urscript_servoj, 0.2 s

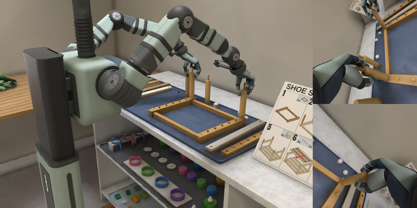R joints 140 8 1 88 8 -15 -3, 629 -265 158, -1 0 -100, 99 -15 -1, 29, tips 12 18 104, 21 60 105, 6 60 105, -8 36 47. L joints 126 11 34 72 10 -31 -51, 631 61 159, 0 0 -100, -67 75 0, 28, tips 14 -19 104, 20 -60 105, 5 -59 105, -8 -36 47. Torso joints 675. Base. Camera -428 -1072 634, 55 75 -38, 80 -60 -2
servoj([2.4437, 0.1313, 0.0114, 1.5286, 0.1355, -0.2651, -0.0462]) # right
rq_move(163) # right
set_thumb([0.012, 0.018, 0.104]) # right
set_index([0.021, 0.060, 0.105]) # right
set_middle([0.006, 0.060, 0.105]) # right
set_ring([-0.008, 0.036, 0.047]) # right
servoj([2.1973, 0.1961, 0.5913, 1.2542, 0.1752, -0.5383, -0.8934]) # left
rq_move(167) # left
set_thumb([0.014, -0.019, 0.104]) # left
set_index([0.020, -0.060, 0.105]) # left
set_middle([0.005, -0.059, 0.105]) # left
set_ring([-0.008, -0.036, 0.047]) # left
set_torso([0.675])
set_base([0.000, 0.000, 0.0000])

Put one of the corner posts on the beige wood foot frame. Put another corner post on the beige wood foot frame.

servoj([2.3913, 0.2801, -0.0415, 1.4030, -0.2128, -0.4262, -0.4975]) # right
rq_move(161) # right
set_ring([-0.008, 0.034, 0.052]) # right
servoj([2.2605, 0.1319, 0.6294, 1.3734, 0.4225, -0.2872, -0.5143]) # left
rq_move(166) # left
set_base([0.000, 0.000, -0.0007])
